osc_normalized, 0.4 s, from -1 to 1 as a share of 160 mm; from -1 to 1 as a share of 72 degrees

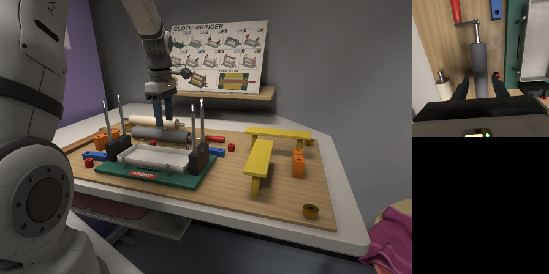R 512 261 85, 0 1 -100, -95 -33 0, 52. Camera 41 -282 299, 73 58 -36, 62 -79 -2

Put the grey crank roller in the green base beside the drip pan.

[0.006, 0.000, -0.199, -0.004, 0.012, 0.007, 0.06]
